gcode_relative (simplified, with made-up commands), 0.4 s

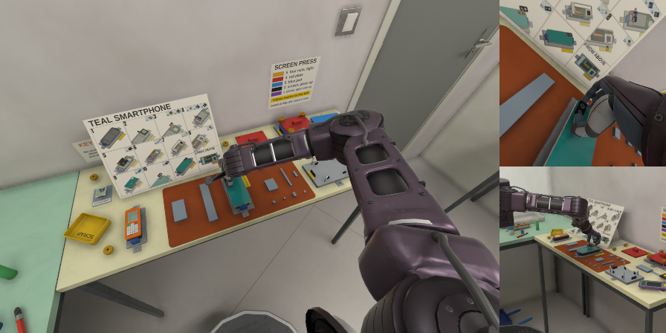R 554 -105 29, 0 0 -100, 100 2 0, 14, tips 14 20 91, 14 57 92, 5 37 57, -8 35 51, -18 34 46. Base. Head -20 49. Camera 124 -29 581, 62 -23 -75, -34 -94 0

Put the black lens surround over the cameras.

G91 G1 X-0.4 Y-0.3 Z2.5 A0.0 B0.0 C0.0 S19.4
M100 (thumb) -0.3 -7.6 1.5
M100 (index) -0.5 8.2 1.2
